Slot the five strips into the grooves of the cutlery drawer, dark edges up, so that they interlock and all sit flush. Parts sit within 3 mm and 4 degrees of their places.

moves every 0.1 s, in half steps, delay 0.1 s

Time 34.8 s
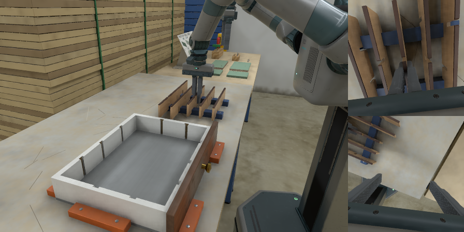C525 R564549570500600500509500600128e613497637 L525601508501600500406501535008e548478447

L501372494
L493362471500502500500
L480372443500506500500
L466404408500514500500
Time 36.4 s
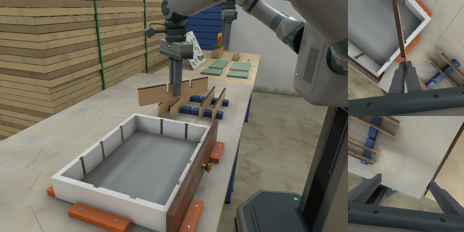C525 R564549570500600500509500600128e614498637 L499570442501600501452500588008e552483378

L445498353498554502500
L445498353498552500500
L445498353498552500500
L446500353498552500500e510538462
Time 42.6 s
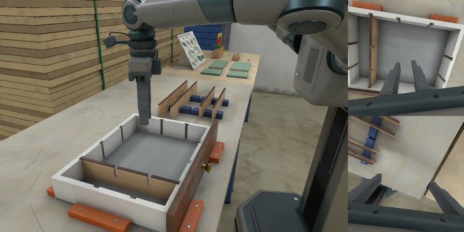C525 R564549570500600500509500600128e613498637 L481573407500600499499501600030e555495364

L551498654502446500500e473462569
L549498654502446500500
L548498652502446500500
L548500652502446500500
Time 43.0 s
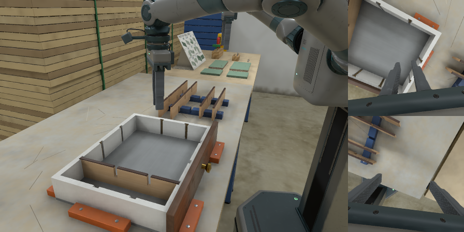C525 R564549570500600500509500600128e613498637 L488573429500600499472501596030e552490372

L548498652502446500500
L550498652502446500500
L548498652502448500500e477466615
L548498652502448500500
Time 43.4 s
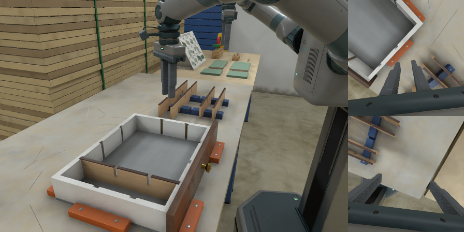C525 R564549570500600500509500600128e613498637 L496573458500600500441500581030e546483392

L548498652500446500500
L548498652500446500500
L548498652502446500500
L548498650502448500500
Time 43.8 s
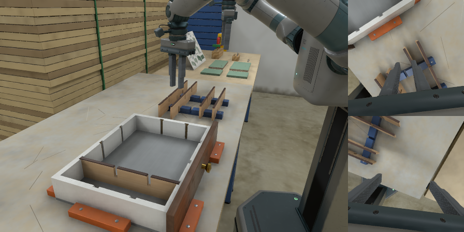C525 R564549570500600500509500600128e613497637 L504573483500600499420501559030e545478414

L546498640502454500500
L542498629502460500500
L535500608502472502500
L529500584
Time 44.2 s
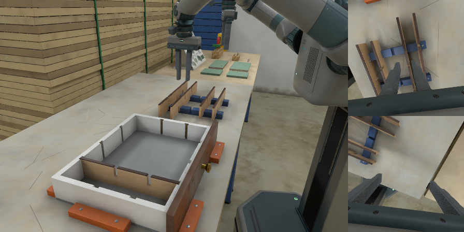C525 R564549570500600500509500600128e613497637 L510573503501600500408501540030e545476429

L520498555500492500500
L514498532
L507498515
hold
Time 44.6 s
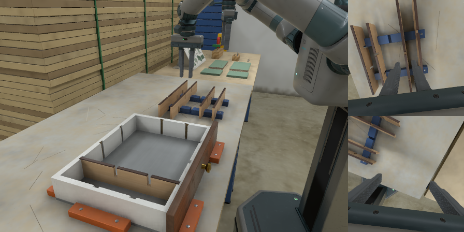C525 R564549570500600500509500600128e613497637 L513573513500600499406501535030e547477440

hold
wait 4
L501498496
hold
hold
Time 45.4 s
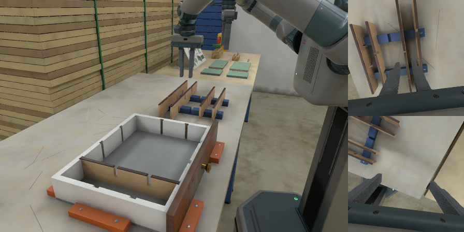C525 R564549570500600500509500600128e613497637 L513573513501600500406501535030e546477440

hold
L503520495
L503542495
L503572495
L503590495502500502500
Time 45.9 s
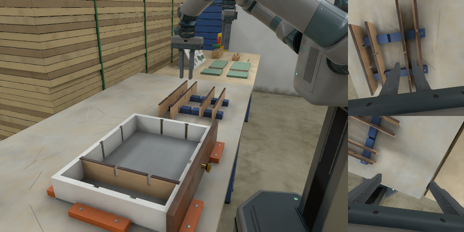C525 R564549570500600500509500600128e613497637 L513576513501600500406501535030e546478440

L503600495
L503598495
L503584495
L502566498
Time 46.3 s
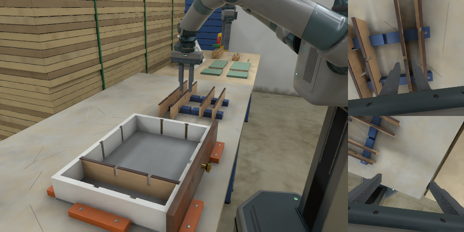C525 R564549570500600500509500600128e613497637 L513593513500600500406500535030e541487442

L502544498
L502526498
L502512498
hold
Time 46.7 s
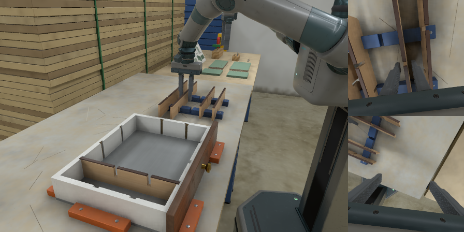C525 R564549570500600500509500600128e613497637 L513601513500600500406500535030e540490444

hold
L502498498500500500470
hold
hold
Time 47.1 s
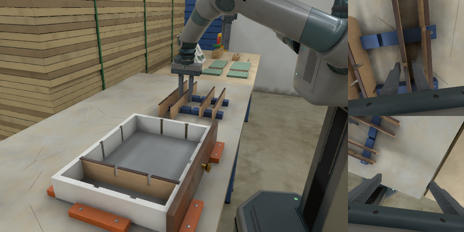C525 R564549570500600500509500600128e613497637 L513601512500600500406500535008e540490444

hold
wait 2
L502472500
L502444500
L502400498
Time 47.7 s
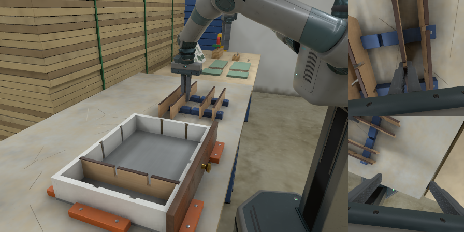C525 R564549570500600500509500600128e613497637 L513598513500600500406500535008e541489443

L503372491
L498360466
L493372436
L486404397
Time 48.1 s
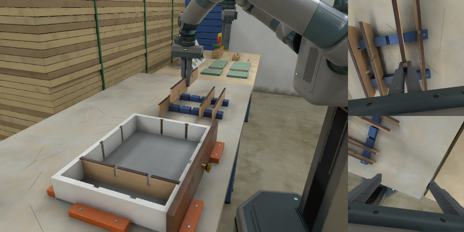C525 R564549570500600500509500600128e613497637 L513580510500600500406499535008e544481439

L482440369
L478470349e512478380
L477486344
L479494343e511504372
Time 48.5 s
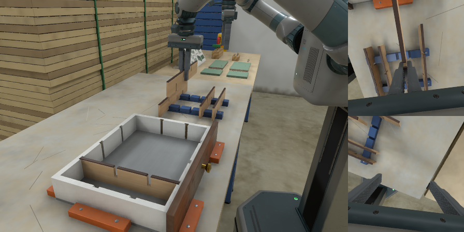C525 R564549570500600500509500600128e613497637 L509570486500600501406499535008e548472416

L479496343e507526363
L479498341e509534363
L479500341e510550358
L477498342e520548367
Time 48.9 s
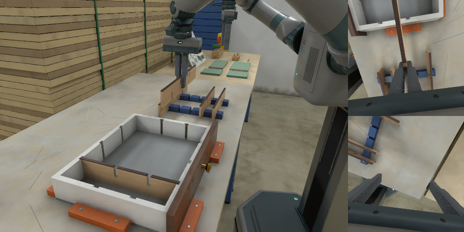C525 R564549570500600500509500600128e614498637 L505570461500600501406500535008e550477392

L479498341
L479498341e530554379
L479498341e533556385
L477500342
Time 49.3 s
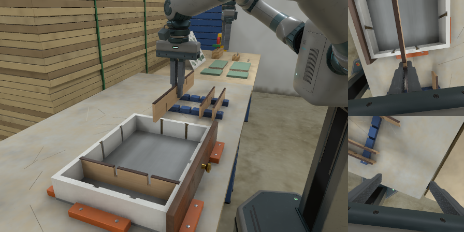C525 R564549570500600500509500600128e614498637 L501570438500600501407500536008e554482376

L477500342
L477500342
L480502345e539556420
L481512355e535556431
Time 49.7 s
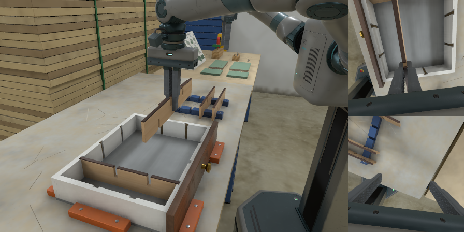C525 R564549570500600500509500600128e614498637 L497570412500600501406500535008e561490359

L484526371
L487538401
L493544432
L496538464
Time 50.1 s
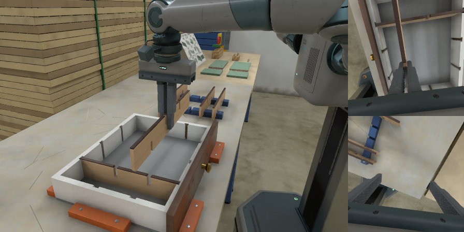C525 R564549569500600500509500600128e614498637 L494575392500600501406500535008e567499348

L499526484
L501514496
hold
hold
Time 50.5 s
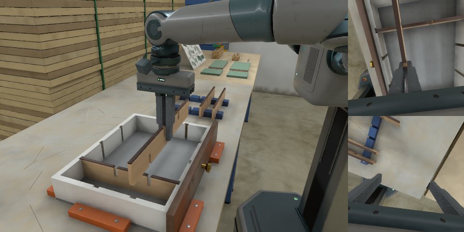C525 R564549569500600500509500600128e613498637 L494580388500600500406500535008e567502346

hold
hold
hold
L502496502
L503496504
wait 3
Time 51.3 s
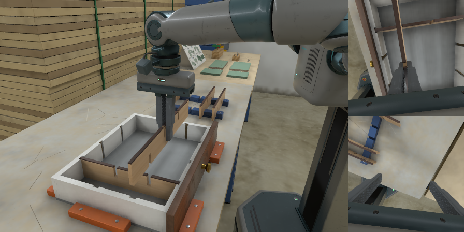C525 R564549569500600500509500600128e613498637 L494580389500600500406500535008e567502346

hold
L502514500
L502530500
L504540499
L504538499
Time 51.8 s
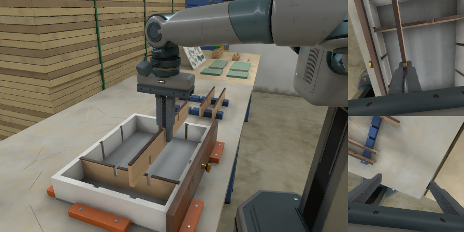C525 R564549570500600500509500600128e613498637 L494583389500600500406500535008e567504346

L504532499
L502526502
L502526500
L502528500
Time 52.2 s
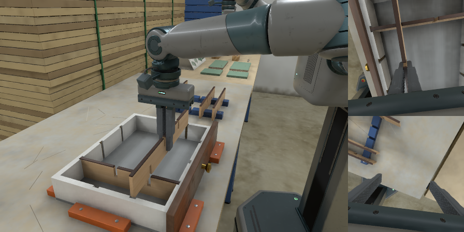C525 R564549569500600500509500600128e613498637 L494588389500600500406500535008e566506346

L502530500
L502530500
L502532502e492528499
L502534502e490532500
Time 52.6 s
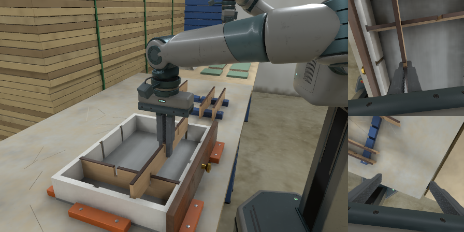C525 R564549569500600500509500600128e613498637 L494593389500600500406500535008e566508345

L502534502e492528499
L502532500
L502526500
L502520500
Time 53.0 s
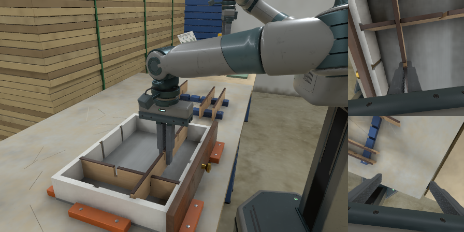C525 R564549569500600500509500600128e613498637 L494600389500600500406500535008e564513345

L502510500
hold
hold
L502502500500500500522
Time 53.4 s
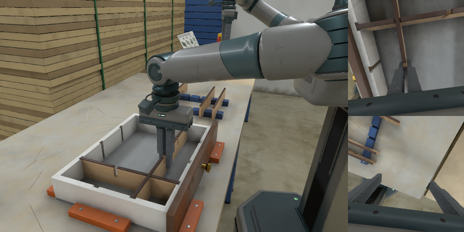C525 R564549570500600500509500600128e613498637 L494601389500600500406500535008e564513345

hold
hold
hold
L502480502
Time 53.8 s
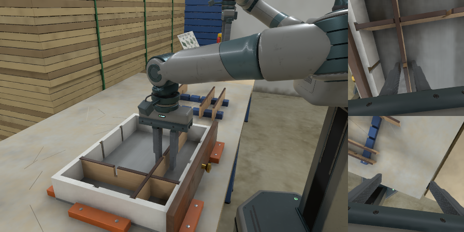C525 R564549570500600500509500600128e613498637 L494602389500600500406500535030e564514345

L502452502
L503412504
L506378509
L516370532e506442513
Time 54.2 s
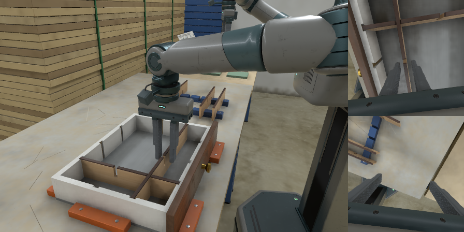C525 R564549569500600500509500600128e613498637 L494594389500600501406500535030e565511345

L530380568e498438525
L542410602e484444537
L552444627e473456545
L556472641e465460555
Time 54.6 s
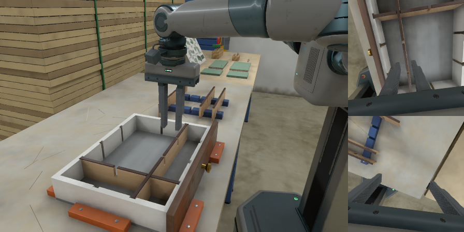C525 R564549570500600500509500600128e613498637 L499574403500600500406500535030e565500349

L559488646
L560494650
L562498650
L560500650
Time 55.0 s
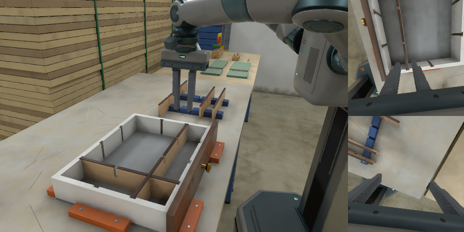C525 R564549570500600500509500600128e613498637 L507573425500600500406500535030e560495356

L560500648e449468596
L560500650
L562498648
L562500648
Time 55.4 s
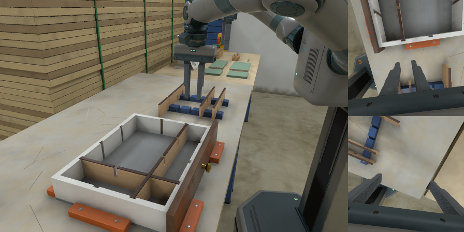C525 R564549570500600500509500600128e613498637 L517573450500600500406500535030e552490371

L562500648
L560500648
L560498648
L557498642e477482636
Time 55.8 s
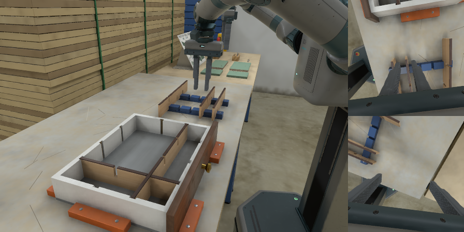C525 R564549570500600500509500600128e613498637 L526573474500600500406500535030e545486391

L555498633e486484630
L548498616
L540498593
L530498568
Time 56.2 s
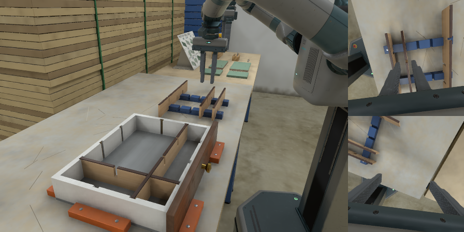C525 R564549570500600500509500600128e613498637 L535573498500600500406500535030e542482416

L520498543
L512500524
hold
hold
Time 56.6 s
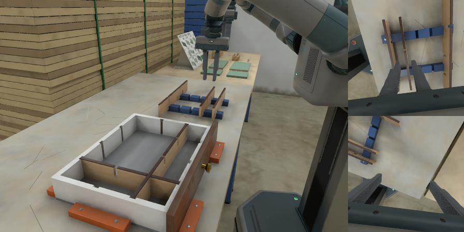C525 R564549570500600500509500600128e613498637 L538573504500600500406500535030e542482422

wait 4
L501498496
L501498494
hold
hold
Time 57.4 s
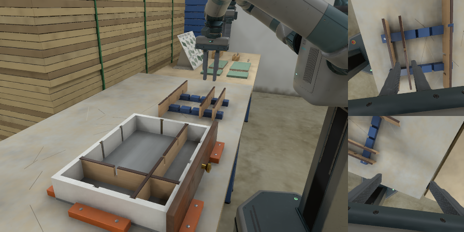C525 R564549570500600500509500600128e613498637 L538573504500600500406500535030e542482422

hold
hold
L502520498
L502544500
L502572498
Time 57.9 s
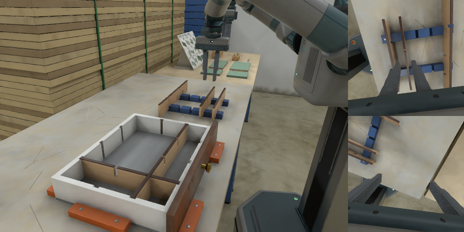C525 R564549570500600500509500600128e613498637 L538575503500600500406500535030e541483422

L502590498
L502598498
L504596497
L504582497
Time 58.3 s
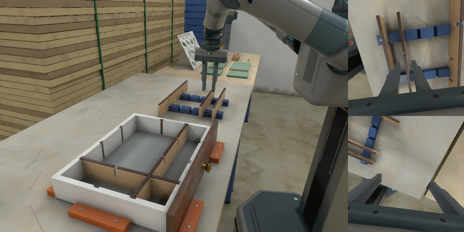C525 R564549570500600500509500600128e613498637 L537588504500600500406500535030e539489424

L504566499
L502544498
L502528498
hold
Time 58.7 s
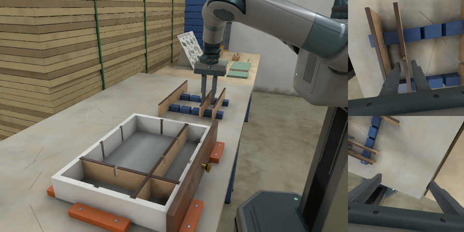C525 R564549570500600500509500600128e613498637 L537600504500600500406500535030e536496427

hold
hold
L502498498500500500470
hold
hold
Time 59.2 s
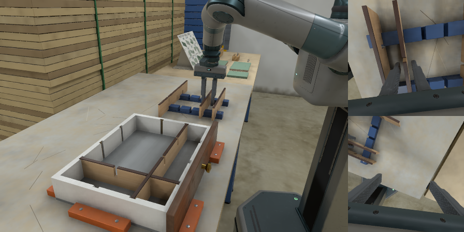C525 R564549570500600500509500600128e613498637 L538602503500600500406500535030e536497427

hold
hold
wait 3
L502472500
L502442500
